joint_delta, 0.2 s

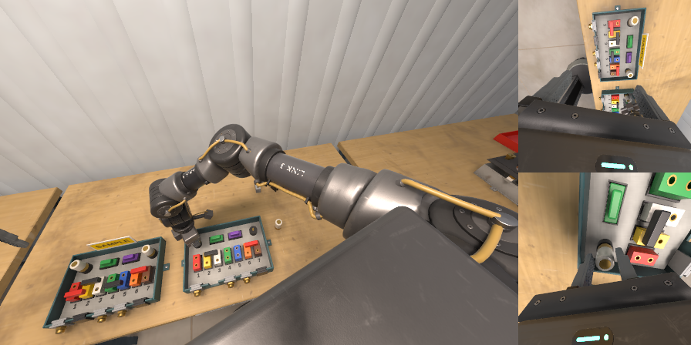R joints 80 -14 -122 68 -59 1 -103, 474 52 63, 0 0 -100, -99 -14 0, 39. L joints 132 52 -128 124 -74 19 -147, 430 370 373, 0 0 -100, 84 -54 0, 110. Torso joints 913. Base. Head -28 49. Camera 119 -37 756, 58 -31 -75, -48 -88 0

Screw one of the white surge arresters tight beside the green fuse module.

R509494480504517512203500 B500500500
